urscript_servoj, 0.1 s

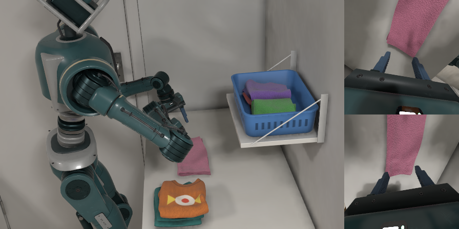R joints 51 29 -95 120 22 -91 -7, 357 -70 849, 44 -3 -90, 88 20 43, 70. L joints 13 22 -34 115 21 -95 -47, 405 127 852, 27 -11 -96, -96 -5 -27, 60. Torso joints 466. Base. Camera -25 -1564 1845, 20 85 -48, 96 -27 -8
servoj([0.8899, 0.5092, -1.6546, 2.0940, 0.3918, -1.5858, -0.1252]) # right
rq_move(93) # right
servoj([0.2213, 0.3871, -0.5925, 2.0035, 0.3745, -1.6536, -0.8246]) # left
rq_move(117) # left
set_torso([0.466])
set_base([0.000, 0.000, 0.0000])

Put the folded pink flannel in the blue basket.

servoj([0.9370, 0.4892, -1.6765, 2.0646, 0.4400, -1.5607, -0.2560]) # right
servoj([0.2671, 0.3584, -0.5197, 1.9223, 0.4739, -1.7019, -0.8101]) # left
